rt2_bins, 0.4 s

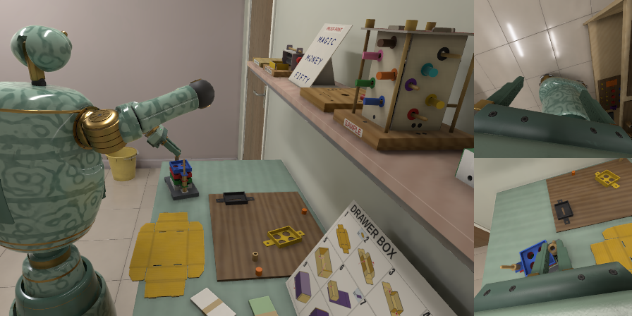R 410 -254 997, 36 -61 -71, -87 -50 0, 16. L 371 179 725, 0 0 -100, 0 -100 0, 110. Base. Camera -586 -897 1482, 85 34 -40, 38 -92 4

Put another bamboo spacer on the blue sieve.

0 129 128 126 128 128 128 254 128 128 128 128 128 128 0 128 128 128
